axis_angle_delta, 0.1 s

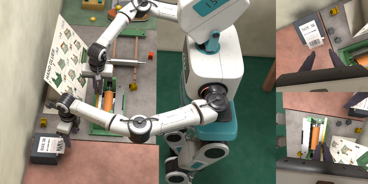R 516 25 173, 0 0 -100, 100 -3 0, 9. L 619 240 115, 0 0 -100, -26 -96 0, 61. Base. Camera 407 1136 1616, -4 -61 -79, -100 -1 5

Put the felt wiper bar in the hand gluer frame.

right position: -0.1 0.0 -2.5; gripper: 0.0
left position: 0.0 0.0 0.0
base: 0.0 0.0 0.0
